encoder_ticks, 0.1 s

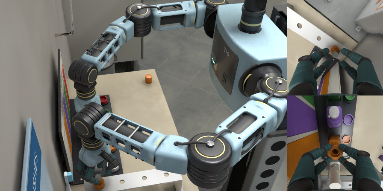R joints 91 5 -99 59 95 -83 -128, 552 -8 949, 0 0 -100, -100 -3 0, 15, tips 19 -16 130, 19 16 130, -19 16 130, -19 -16 130. L joints 90 42 -94 84 -89 86 79, 541 213 969, 0 -1 -100, 80 60 -1, 28, tips 19 22 131, 19 -22 131, -19 -22 131, -19 22 131. Torso joints 721. Base. Camera 510 823 1789, -13 -74 -66, -99 17 0
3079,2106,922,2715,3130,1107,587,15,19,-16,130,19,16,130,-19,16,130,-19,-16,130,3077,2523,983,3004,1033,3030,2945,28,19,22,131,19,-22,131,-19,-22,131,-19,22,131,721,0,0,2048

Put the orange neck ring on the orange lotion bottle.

3076,2107,920,2715,3129,1109,586,1,19,-8,127,19,4,125,-19,3,125,-19,-2,124,3077,2523,983,3004,1033,3030,2945,27,19,21,130,19,-22,131,-19,-22,131,-19,21,131,721,0,0,2048
